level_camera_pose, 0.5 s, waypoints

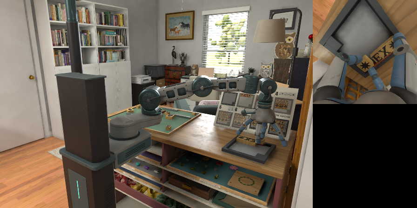R 505 441 980, 0 100 0, 65 0 76, 30, tips 0 -23 157, 105 0 152, 0 26 157, -105 0 152. Base. Camera 500, 0 26 97, 100 1 0
R626610495500600500565500576030t500500500i500500500m500500500r500500500 B500500500

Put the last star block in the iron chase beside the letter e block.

R626617495500600500565500576015t500505498i506500497m500494498r495500497
